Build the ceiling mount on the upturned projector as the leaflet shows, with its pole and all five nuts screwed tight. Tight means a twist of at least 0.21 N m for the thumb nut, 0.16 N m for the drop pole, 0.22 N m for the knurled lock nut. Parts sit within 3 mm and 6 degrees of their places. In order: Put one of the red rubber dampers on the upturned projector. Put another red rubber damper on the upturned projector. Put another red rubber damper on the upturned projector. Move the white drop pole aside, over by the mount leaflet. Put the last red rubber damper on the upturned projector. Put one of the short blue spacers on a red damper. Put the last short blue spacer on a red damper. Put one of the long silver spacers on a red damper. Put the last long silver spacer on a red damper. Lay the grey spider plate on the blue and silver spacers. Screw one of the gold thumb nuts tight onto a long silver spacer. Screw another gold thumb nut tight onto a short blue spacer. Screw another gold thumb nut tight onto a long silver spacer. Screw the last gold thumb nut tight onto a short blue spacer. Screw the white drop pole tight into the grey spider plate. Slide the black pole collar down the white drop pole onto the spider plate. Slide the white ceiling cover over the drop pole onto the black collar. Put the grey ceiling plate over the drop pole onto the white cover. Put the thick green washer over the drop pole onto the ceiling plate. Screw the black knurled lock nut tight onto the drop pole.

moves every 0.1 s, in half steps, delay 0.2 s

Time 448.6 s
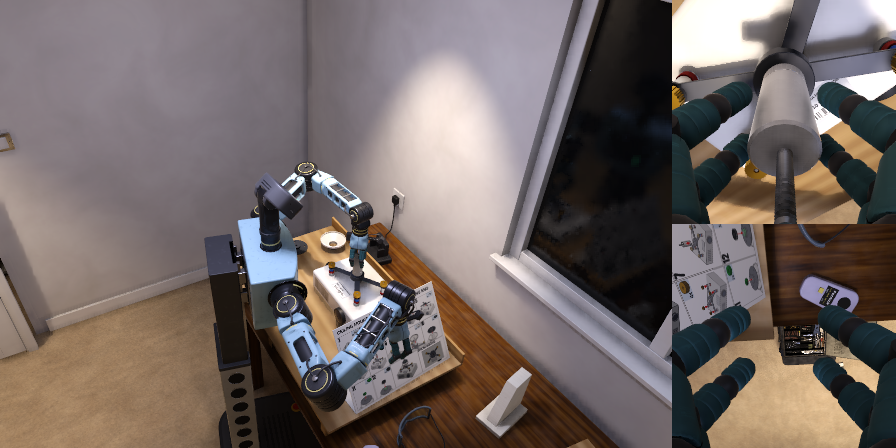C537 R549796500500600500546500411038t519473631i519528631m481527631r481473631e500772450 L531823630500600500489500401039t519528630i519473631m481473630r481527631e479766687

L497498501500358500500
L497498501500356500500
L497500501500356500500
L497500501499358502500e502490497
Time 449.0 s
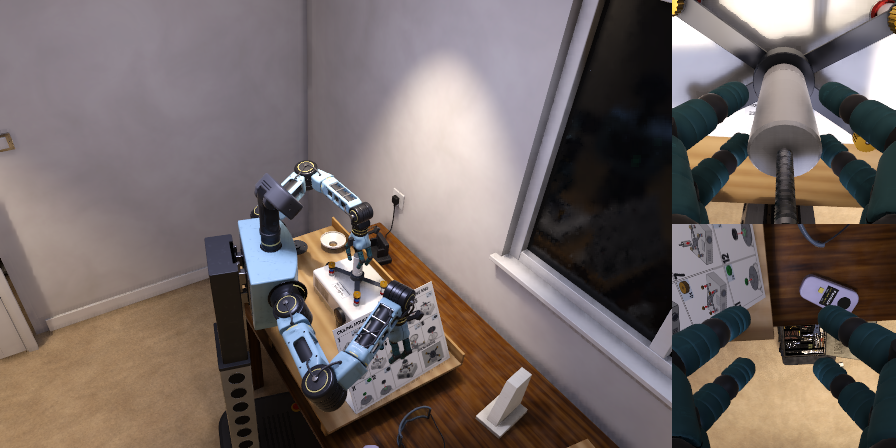C537 R549796499500600500546500411038t519473631i519528631m481527631r481473631e500772450 L531823630500600500563500423040t519528631i519472631m481472631r481528631e479764687

L497500501499358502500
L497498501500358500500
L497498501500358500500
L497498501500358500500
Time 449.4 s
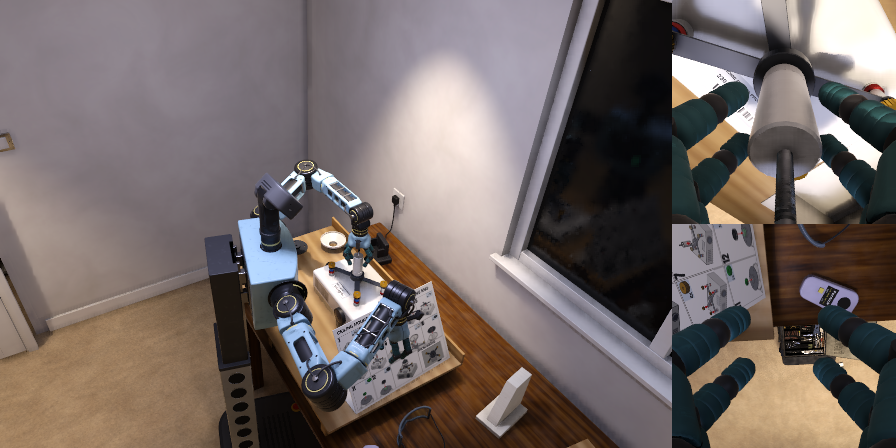C537 R549796500500600500546500411038t519473631i519528631m481527631r481473631e500772450 L530823630500600500600500492040t519528631i519472631m481472631r481528631e479763687

L497498501499358502500e498488499
L497498501499356502500
L499498502500356500500
L499498502500358500500
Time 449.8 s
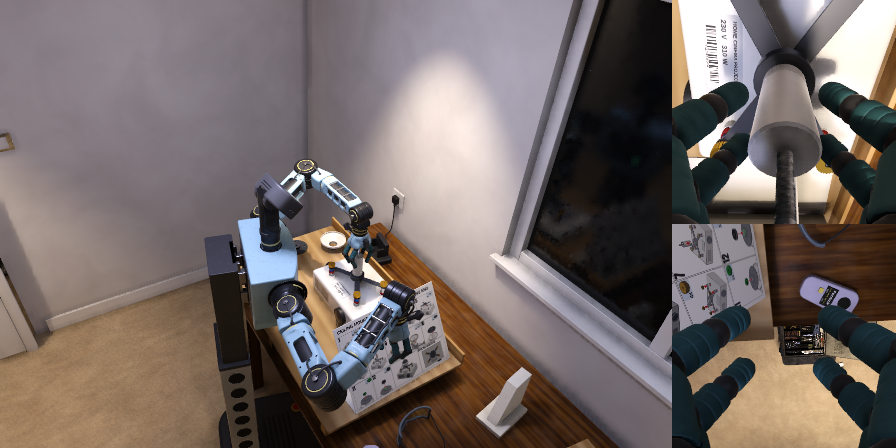C537 R549796500500600500546500411038t519473631i519528631m481527631r481473631e500772450 L530823630500600500575500566040t519528631i519472631m481472631r481528631e479762687

L497500501500358500500
L497500501500366500500e499488497
L497500501500402500500
L497498501500444500500
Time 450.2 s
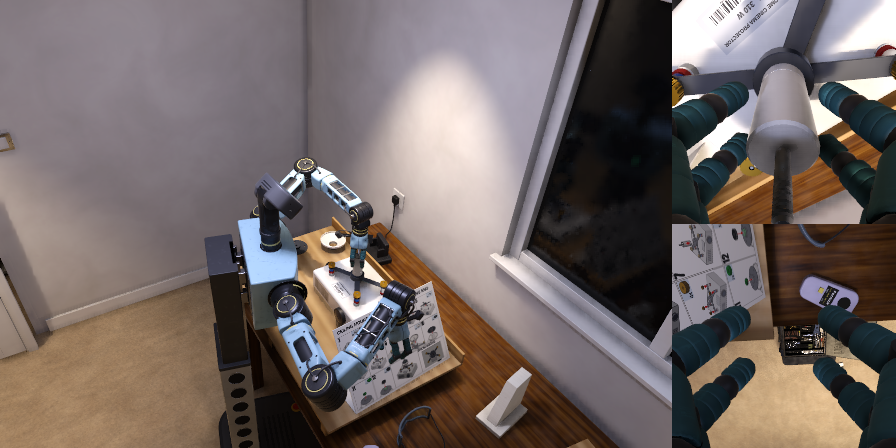C537 R549796500500600500546500411038t519473631i519528631m481527631r481473631e500772450 L531822630500600500505500600040t519528631i519472631m481472631r481528631e479761686

hold
hold
hold
hold
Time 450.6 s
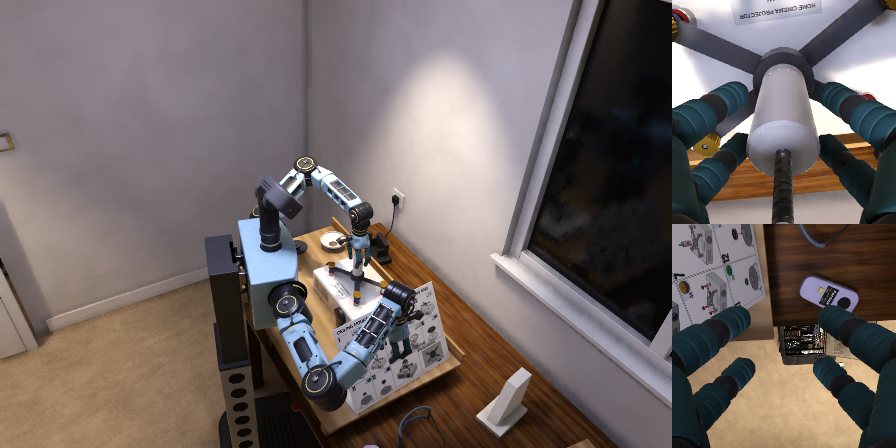C537 R549796499500600500546500411038t519473631i519528631m481527631r481473631e500772450 L530822630500600500463500593040t519528631i519472631m481472631r481528631e479759686

L499500502498502499500t500488500i500511501m500513500r500489501
hold
L499500502498504499500t500487500i500512500m500513500r500489500
L497500501500510500500t500494500i500506500m500506500
